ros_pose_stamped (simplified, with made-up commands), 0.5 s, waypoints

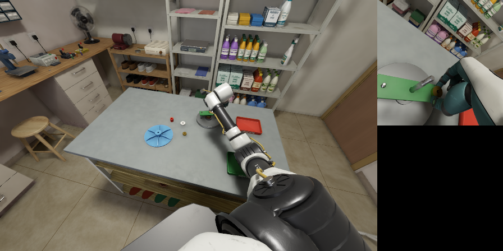R 512 -556 920, -1 0 -100, 63 -78 0, 8, tips 16 30 124, 16 62 125, 6 44 72, -10 40 64, -22 39 58. Base. Head -33 45. Camera 74 -49 1460, 57 -38 -73, -54 -84 1
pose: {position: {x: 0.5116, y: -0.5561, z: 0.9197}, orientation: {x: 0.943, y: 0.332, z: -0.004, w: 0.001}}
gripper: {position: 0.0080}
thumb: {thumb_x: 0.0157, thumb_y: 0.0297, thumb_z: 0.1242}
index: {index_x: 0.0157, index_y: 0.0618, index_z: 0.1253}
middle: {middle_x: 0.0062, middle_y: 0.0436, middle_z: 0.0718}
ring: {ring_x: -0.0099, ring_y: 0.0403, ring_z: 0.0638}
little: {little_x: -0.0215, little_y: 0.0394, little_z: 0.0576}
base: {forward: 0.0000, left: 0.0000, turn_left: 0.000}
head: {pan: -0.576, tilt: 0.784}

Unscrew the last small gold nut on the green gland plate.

pose: {position: {x: 0.5121, y: -0.5560, z: 0.9203}, orientation: {x: 0.680, y: 0.733, z: -0.002, w: -0.001}}
gripper: {position: 0.0000}
thumb: {thumb_x: 0.0163, thumb_y: 0.0455, thumb_z: 0.1195}
index: {index_x: 0.0181, index_y: 0.0461, index_z: 0.1200}
middle: {middle_x: 0.0063, middle_y: 0.0437, middle_z: 0.0673}
ring: {ring_x: -0.0098, ring_y: 0.0402, ring_z: 0.0597}
little: {little_x: -0.0208, little_y: 0.0397, little_z: 0.0539}
base: {forward: 0.0001, left: 0.0001, turn_left: 0.000}
